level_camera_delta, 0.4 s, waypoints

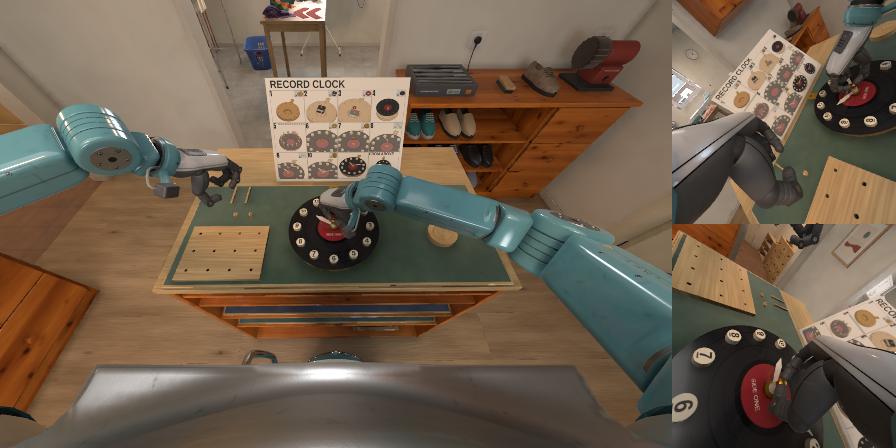R -5 489 352, 0 100 2, -72 -2 70, 2, tips 18 34 106, 18 57 108, 7 45 63. L -246 375 345, 0 100 0, -48 0 -87, 15, tips 17 -26 106, 17 -68 108, 6 -44 74. Base. Head 0 55. Camera 551, 0 82 57, 100 0 0

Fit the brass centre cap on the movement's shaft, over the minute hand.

R500505500501500500498t499503499i501495498m500500500 L500500500500500500501t500500500i500500500m500500500 E499500
